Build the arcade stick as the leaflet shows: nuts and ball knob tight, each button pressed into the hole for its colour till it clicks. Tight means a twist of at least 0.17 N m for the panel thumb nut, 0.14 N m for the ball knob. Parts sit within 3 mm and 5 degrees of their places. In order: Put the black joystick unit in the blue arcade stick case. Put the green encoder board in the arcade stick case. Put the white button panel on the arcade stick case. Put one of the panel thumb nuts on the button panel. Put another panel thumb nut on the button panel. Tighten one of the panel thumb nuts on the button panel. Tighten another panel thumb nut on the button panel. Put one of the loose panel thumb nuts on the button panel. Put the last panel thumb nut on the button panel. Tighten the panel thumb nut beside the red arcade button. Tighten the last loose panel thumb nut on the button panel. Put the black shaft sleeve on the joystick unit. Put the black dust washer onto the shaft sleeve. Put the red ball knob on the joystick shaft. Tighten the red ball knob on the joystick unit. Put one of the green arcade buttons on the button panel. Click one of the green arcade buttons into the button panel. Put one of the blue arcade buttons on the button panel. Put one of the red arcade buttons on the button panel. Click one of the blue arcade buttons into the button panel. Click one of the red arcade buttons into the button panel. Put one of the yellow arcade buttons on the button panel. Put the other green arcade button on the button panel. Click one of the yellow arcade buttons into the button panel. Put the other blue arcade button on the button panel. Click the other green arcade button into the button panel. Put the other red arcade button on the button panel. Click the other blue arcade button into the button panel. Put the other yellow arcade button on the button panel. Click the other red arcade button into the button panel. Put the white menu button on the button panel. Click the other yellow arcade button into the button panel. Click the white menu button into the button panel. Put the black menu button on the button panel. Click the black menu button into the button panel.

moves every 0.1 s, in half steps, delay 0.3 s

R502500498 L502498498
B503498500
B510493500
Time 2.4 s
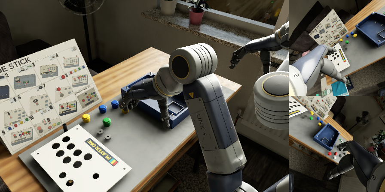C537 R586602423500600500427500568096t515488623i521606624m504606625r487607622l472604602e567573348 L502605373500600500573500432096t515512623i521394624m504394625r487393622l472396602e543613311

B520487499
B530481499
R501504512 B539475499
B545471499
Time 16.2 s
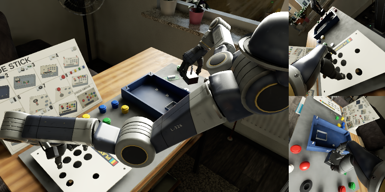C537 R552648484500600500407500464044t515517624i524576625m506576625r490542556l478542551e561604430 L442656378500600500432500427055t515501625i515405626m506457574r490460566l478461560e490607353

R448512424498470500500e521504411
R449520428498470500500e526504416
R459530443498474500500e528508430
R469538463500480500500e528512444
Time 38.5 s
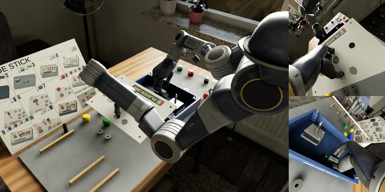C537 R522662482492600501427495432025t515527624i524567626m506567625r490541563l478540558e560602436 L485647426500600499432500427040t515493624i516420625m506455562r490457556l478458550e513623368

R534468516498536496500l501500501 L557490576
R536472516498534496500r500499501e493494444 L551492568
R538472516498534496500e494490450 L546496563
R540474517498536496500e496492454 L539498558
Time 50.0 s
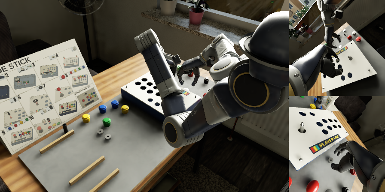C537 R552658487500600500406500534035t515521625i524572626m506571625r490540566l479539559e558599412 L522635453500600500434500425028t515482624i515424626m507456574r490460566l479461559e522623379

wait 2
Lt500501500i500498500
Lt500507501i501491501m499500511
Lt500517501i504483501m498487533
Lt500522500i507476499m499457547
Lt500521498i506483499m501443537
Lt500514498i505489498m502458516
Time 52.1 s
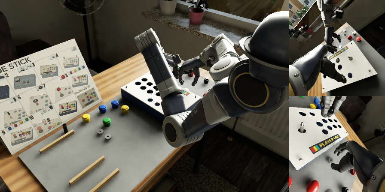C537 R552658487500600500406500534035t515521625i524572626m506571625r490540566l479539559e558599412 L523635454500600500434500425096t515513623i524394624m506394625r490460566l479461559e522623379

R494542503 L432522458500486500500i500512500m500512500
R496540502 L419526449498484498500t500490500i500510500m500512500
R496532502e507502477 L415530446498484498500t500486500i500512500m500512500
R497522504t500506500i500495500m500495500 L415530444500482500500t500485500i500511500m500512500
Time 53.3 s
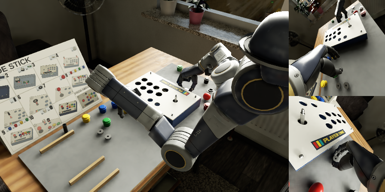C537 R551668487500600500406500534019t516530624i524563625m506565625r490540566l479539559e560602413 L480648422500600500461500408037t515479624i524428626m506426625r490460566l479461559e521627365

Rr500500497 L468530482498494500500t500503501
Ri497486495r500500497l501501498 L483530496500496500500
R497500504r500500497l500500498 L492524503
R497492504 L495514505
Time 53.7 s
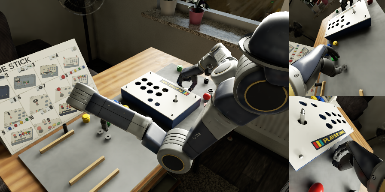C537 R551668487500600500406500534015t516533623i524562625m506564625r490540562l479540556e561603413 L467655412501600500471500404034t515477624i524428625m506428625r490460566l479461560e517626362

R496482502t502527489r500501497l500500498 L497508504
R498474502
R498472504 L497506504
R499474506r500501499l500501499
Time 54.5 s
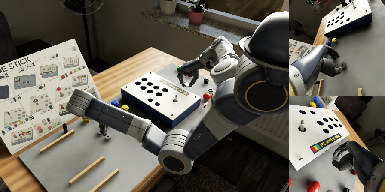C537 R551660487500600500406500534015t516533624i524562625m506564625r490541557l478541552e559600412 L466658411501600500473500404035t515478625i524428625m506428625r490460566l478461560e518627362

hold
hold
L494504503
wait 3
R479488513e492482481 L494522503500500502500
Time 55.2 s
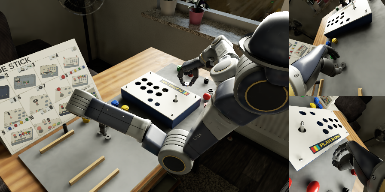C537 R551659487500600500406500534015t516533624i524562625m506564625r490542556l478542551e559600412 L466658411501600500472500404035t515478625i524428625m506428625r490460566l478461560e518627362

R458470523e484472486 L494538503
R435466532e483468492 L494544503
R418468540e481466496 L494542503
R409472543e482466500 L495534505
R407474545e484468502 L495522505t500495500i500504500m500504500
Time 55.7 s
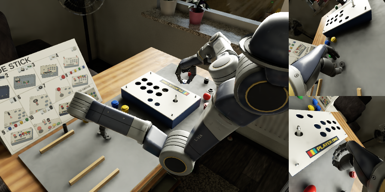C537 R548657488500600500406500534015t516533624i524562625m506564625r490542556l478542551e557597413 L466661411500600500472500404035t515478625i524428625m506428625r490460566l478461560e518627361

R405478546e487470506 L497512504t500494500i500510500m500510500
R407484545e487472508 Lt500494500i500505500m500505500
R418494540e490478503 L497506504t500495500i500506500m500505500
R434506534e494484497 Lt500495500m500503500
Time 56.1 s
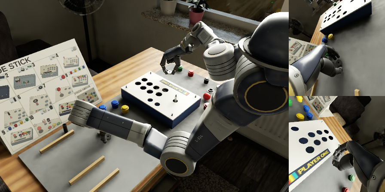C537 R531649495500600500406501534015t516533624i524562625m506564625r490542556l478542551e552590421 L465668411500600500472500404035t515478625i524428625m506428625r490460566l478461560e519628361

R458518523e498496484 L497506504t500496499i500503499m500502499r500500499l500500499
R481526512 Lt501486495i499507497m500507497r500500497l501500498
R493522507 Lt502475490i498512496m500511495l501500497
R497516506 Lt503471488i498514495m499514494r500500497
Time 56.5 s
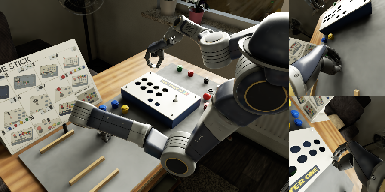C537 R511646504501600500406501534015t516533624i524562625m506564625r490542556l478542551e550586430 L465668411500600500473500404020t515471625i524437626m506436626r490460566l478461560e519628361

Li498515495m499515494r500500497l501500497
R495508507 Lm499515493r500500497
L495500505i497514495r500500497l500500498
L495492505r500500497l500500498
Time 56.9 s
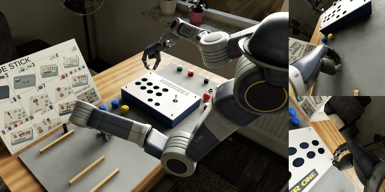C537 R509649505500600500406500534015t516533624i524562625m506564625r490542556l478542551e551588432 L466669411500600500472500404016t515468623i524438625m506437625r490460563l479461557e520628361

Rt501526489m500484493r500501499 L497482504
L496474502r500499498l500499498
L496470502
L495472505
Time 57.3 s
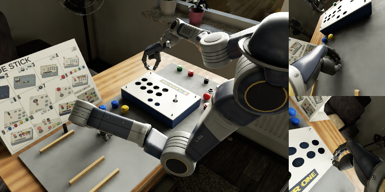C537 R509650505500600500406500534015t516533624i524562625m506564625r490542556l478542551e551588432 L465667411500600500473500404015t515468624i524439625m506437625r490460560l479461554e519628361

L495486505r499499498l500499499
hold
L497504504
Lr500498499l500499499
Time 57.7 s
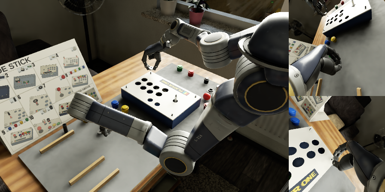C537 R509650505500600500406500534015t515533624i524561625m507564625r490543556l478542551e551588432 L466661411500600500473500404015t515468624i524439625m506437625r490459558l479460553e518627361

L501504506
L519498510
Rt503527489 L542492517
L565484524
L580480529
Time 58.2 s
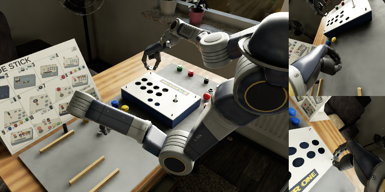C537 R509650505500600500406500534015t515533624i524561625m507564625r490543556l478542551e551588432 L466660411500600500473500404015t515468624i524439625m506437625r490458556l478458551e518627361

L586480530
Rt502520493i498490496m499487494 L586482530
Rt502518494i498491497m499488495 L586482530
L586482530
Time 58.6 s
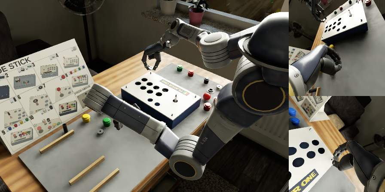C537 R509650505500600500406500534015t515533624i524561625m507564625r490543556l478542551e551588432 L477656414499600500473500404015t515468624i524439625m506437625r490457556l478458551e527631360

L586484530
L586484528
L586484530
L584488530
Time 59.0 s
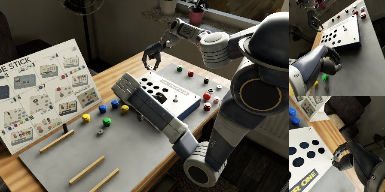C537 R509650505500600500406500534016t515532624i523561625m507564625r490543556l478542551e551588432 L500650421499600500473500404015t515468624i524439625m506437625r490457556l478458551e537633356

L574496525
L557504521
L532514512
L511524507
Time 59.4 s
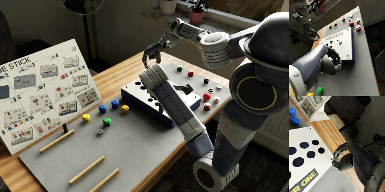C537 R509650505500600500406500534016t516531624i523561625m507563625r490543556l478542551e551588432 L517647426499600500473500404015t515468624i524439625m506437625r490457556l478458551e543634353

L500522504
R495506505 L498516504500502500500
R495510505
R493514507
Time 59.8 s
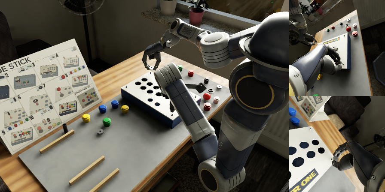C537 R509650505500600500406500534016t516531624i523561625m507563625r490543556l478542551e551588432 L528648430500600500473500404015t515468624i524439625m506437625r490457556l478458551e545634351

R493518507
R495518507
R495518507500500500500
R495518507 Lt502473489m500515493
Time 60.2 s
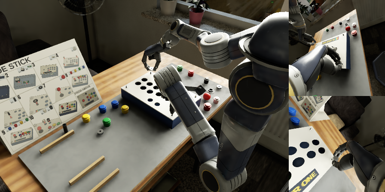C537 R509650505500600500406500534016t516531624i523561625m507563625r490543556l478542551e551588432 L528649430500600500472500404015t515468624i524439625m506437625r490457556l478458551e546634350

hold
hold
hold
hold
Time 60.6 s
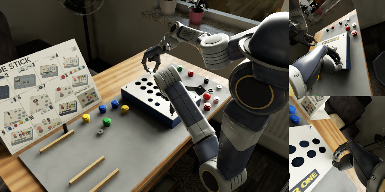C537 R509653505500600500406500534016t516532624i523561625m507563625r490543556l478542551e552590432 L528649430500600500472500404015t515468624i524439625m506437625r490457556l478458551e546634350

hold
L500506504
hold
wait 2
L500510504
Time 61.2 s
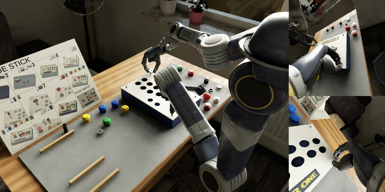C537 R509653505500600500406500534016t516532624i523561625m507563625r490543556l478542551e552590432 L528649430500600500472500404015t515468624i524439625m506437625r490457556l478458551e546634350

L500514504
L500516504
Rt501520493i499492497m499489495 L500518504
L500518504
L498516504
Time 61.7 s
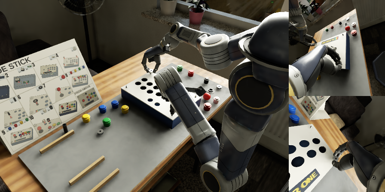C537 R509653505500600500406500534016t516532624i523561625m507563625r490543556l478542551e552590432 L528651430500600500472500404015t515468624i524439625m506437625r490457556l478458551e546634350

L498512502
hold
hold
R493508507t500518494i499493498m499490496 L498508504t502476491i498512496m499514494
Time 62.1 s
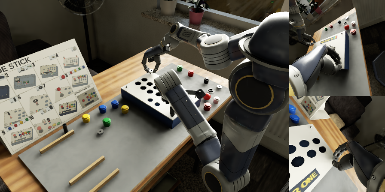C537 R509653505500600500406500534016t516532624i524561625m506563625r490543556l478542551e552590432 L528653430500600500472500404015t515468624i524439625m506437625r490457556l478458551e547634349

R493510509500506500500t500516495i499494498m499491496 L497510506500506500500t501480493i498510497m499512495
R493510507500540498500t500515495e492488431 L497508506498540500500t501482494i498509497m500510496
R493508507500574498500m500492497e490478402 L497506504498574500500t500484495i498507498m500509496
R493506507500580500500t501516495e492476402 L497506504500578500500t500486496i499506498m500508497
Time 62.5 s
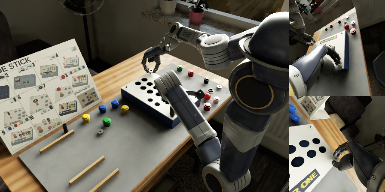C537 R509654505500600500406500535016t515532624i524561625m506563625r490543556l478542551e552590433 L528654430500600500472500404015t515468624i524439625m506437625r490457556l478458551e548634348

R493506507500572500500t502519494i499493498m500491497 L497506504500570500500t500487496i499505498m500507497
R493506507500560500500t502514496i499495499m500493498 L498506504498560500500t500491498i500504499m500505498
R491504507500536500500t501504499i500499500m500498499 L499504506498536498500t500497500i500501500m500502500
R493504507500508498500t500499500i500501500m500501500 L499504506500506498500t500501500i500499500m500499500
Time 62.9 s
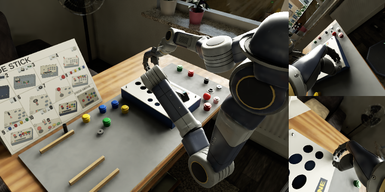C537 R509654505500600500429500570016t514531624i524561624m505563624r490543556l478542551e551587424 L528654430499600500435500424016t515470624i523439625m506438625r490457556l478458551e539633356

R495506507500472498500t500498500i500503500m500503500e508510465 L498504504500470500500t500502500i499498500m500498500
R497506506500442498500t500497500i500504500m500504500 L498504504500442500500t500502499i499496500m500496500
R495502507500430500500t500495500i500505500m500504500r500500501 L498504504500430500500t500504500i500495500m500495500
R493502507500428502500t501495500i499506500m500504500r500499502l500499501 L498504504500428500500t500505500i500494500m500495500r500501502l500500503
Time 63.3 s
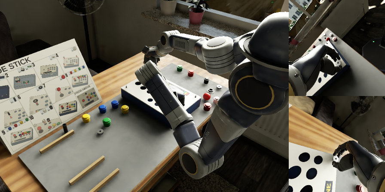C537 R509654505500600500447500585019t514529624i524562625m505564625r490543556l478542551e550586421 L528654430500600500419500442020t515472625i524438625m506437625r490457556l478458551e534632361

R493504507500428502500m501503500r500498506l501498505 L498504504500428500500t500503500r500502506l501502505
R493506507498428500500t501506500i499497500m501496500r500498510l501497509e503504522 L498504504500428500500t500494500i501504500m500504500r500503510l501503508
R493508507498428500500t500506500i500497500m501496500e502498530 L498506504500430500500t500494500i501504500m500504500
R489508505498436500500i500497500e503498526 L498506504500436500500t500495500i500504500m500505500
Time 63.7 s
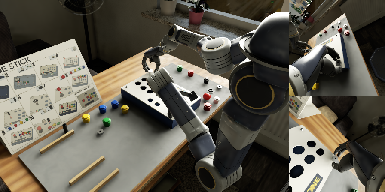C537 R509654506500600500412500548029t514524624i524568625m505569625r490542557l478541552e552591428 L528654430500600500459500409030t515476624i523432625m506431625r490458557l478458552e544634352

R491508505498464500500t500504500i500497500m500496500r500500501e500498498 L498504504500464500500t500496500i500504500m500505500
R493506507498498500500t500499500m500496501 L498504502498500500500t500493498i499503499m500503499r500499499
R493506505500544500500t500499500i500496501 L498506502498544500500t501483495i499507498m500506497r500500497l500500498
R492506503500578500500t500508498i500499500m500498499l500501499e481500375 L498508502500578500500t502475491i498510497m500510495l501500497
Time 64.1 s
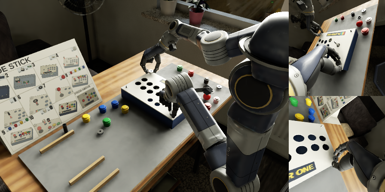C537 R509654506500600500400500501022t515528625i524566625m506565625r490540566l479539560e554591442 L528654430501600500507500400021t515471625i524435625m506435625r490460566l479461559e552634344

R496506502498592498500t502521494i499493498m500494497r500500497l501500498e484490371 L498506504500592500500t502476491i499510497r500500497
R497506504498594498500t503530488i498489495m499490494l501500497 L498506504500594500500t502475490i498511496m499511495r500500497l501499497
R493506505500584500500t504525491i498490496m499490495r500500497l501500497e494480398 L498506504500584500500r500500497
R493506505500572500500i498489497m499490496r500500497e496476416 L501504506500574500500t501477491i498510497m500510496r500500497l500500498
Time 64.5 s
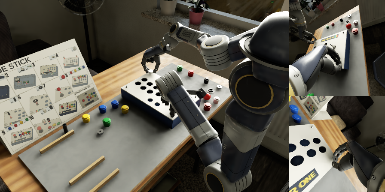C537 R508654506499600500405499530020t515528625i524563626m506562626r490540566l479539560e553592434 L528654430500600499478500403016t516469624i523438625m506437624r490460564l479461558e548634348

R491504507502558500500t503514496i499494498m500494498r500500499e498480432 L501504506500558498500t500487496i499506498m500506498r500500499l500500499
R491504507502534498500t500502500i500499500m501499500r500500501l500500501e501488443 L501504506500532498500t500498500i500501500m500501500r500500501l500500501
R493504507500502498500t500499500i500501500m501502500e506502453 L501506506498496500500t500501500i500499500m500499500
R495506505500466498500t500498500i500503500m500503500e512518464 L501506506498452500500t500502500i500497500m500497500
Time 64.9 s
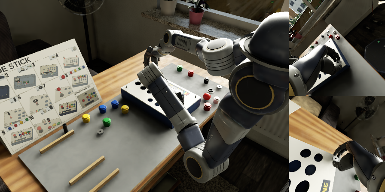C537 R509654505499600499440500580016t514532624i523563625m505562624r490540562l479539556e551588422 L528654430499600500424499435015t516468624i523438625m505437624r490460560l479460555e536633359

R495506505500442500500t500498500i500504500m500504500 L498504504500422500500t500502499i500496500m500496500
R495504505500434500500t500495500i500505500m500506500r500500501l500500501 L498504502500410500500t500504499i500495500m500495500r500500501l500500501
R495504507500432500500t501496500m500505500r500500502 L498504502500408500500t500505499r500500502l500500502
R493506507498432500500t501496500l500500502 L498504504500408500500t499504500i501497500l500501502
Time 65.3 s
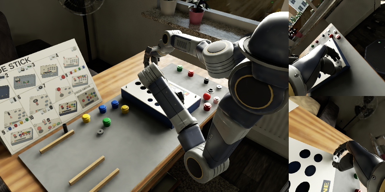C537 R509654505500600500442500582020t513529624i523565625m506564625r490540563l479539557e552590421 L528654430500600500426499433021t516471625i523436625m506436625r490460561l479460555e537633359

R493508507498434500500t501498500i500501500e502504518 L497504504500408500500t499502501m501499501r500500502l500501502
R493508507500434500500t501499500r500500501e501500522 L497504504500408502500r500500502l500500502
R491508507498432500500t501506500i500496500m500496500e503498528 L498504504500410502500t500496500i500504500m501504500r500500503
R488510501498430500500t501506500e504496532 L498504504500410500500t500495500m500505500
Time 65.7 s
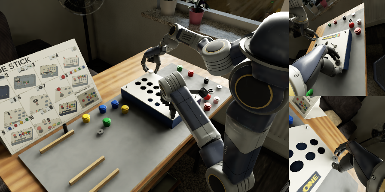C537 R509654505500600500407500538031t514524624i523569625m506570625r490540565l479539559e554594430 L528654430501600499494499400031t516477624i524431625m506431625r490460563l479461557e549634347

R484512498496428500500i500496500m500496500 L498504504500410500500t500495500m500505500
R477514491496426500500i500496500m500496500 L498506504500408502500t500496500i500504500m500505500
R474516485494436501500t499500499i500496500m500496500 L498506504498422502500t500496500
R472516483494464501500t499502499i501500500m500501500 L498504504498460500500t500496500i500504500
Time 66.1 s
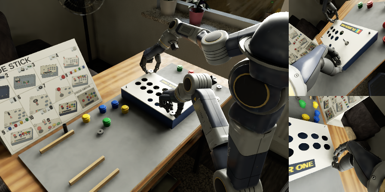C537 R509654505500600501400500493024t515528624i523567625m506567625r490540566l479539559e556593445 L528654430501600500552499415026t515474624i524433625m507434625r490460566l478461559e552633341

R474514487494502499500t500511497i499497499m500498499r500500499l500500499 L500506504498506500500t501491497i499502499m499504498r500499499
R481512492496550498500t502522493i498490496m500492496r500500497l501500497e462520384 L500506502498554500500t503479493i498507498m499509496r500500497l501500498
R490510497498584498500e458522348 L500506502498586500500t504475491i498509497m499511495
R494508499500592498500t503520493i499489496r500500497l501501497e467518345 L498504502500594500500i499511496r500500497l501500497
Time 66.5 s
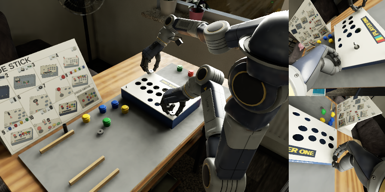C537 R509654506499600501409500458021t515529624i524565626m506564625r490540566l479539559e560590459 L528654430500600500587500451019t514472625i524437625m507437626r490460566l478461559e546634348

R492508499500592498500t505523491i498488496m500493497r500500497l501500498e479510356 L498504504500594500500m500511495r500500497
R492508499498592500500t507526489i498487495m500491496l500500498e488502364 L498504504500592500500r500500497l500500498
R492506501498592500500t508527489i498487496r500500497l500500498e489486376 L498504504500592500500t501479492m500509496r500500497l500500498
R490506501500588498500t509526489m499491496l500500498e489472391 L500504504502588500500t500480492i498509497r500500497l500499498
